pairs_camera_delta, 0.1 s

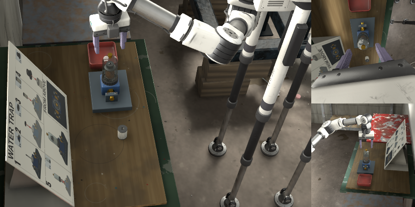R -141 -175 1596, -7 64 77, 94 -21 26, 71. Base. Camera 1338, 7 -64 -76

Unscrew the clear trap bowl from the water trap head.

position x=+0 y=+8 z=+8 rotation rx=-0.7 ry=+3.5 rz=+4.8 | base forward=+0 left=+0 turn_left=+0.0
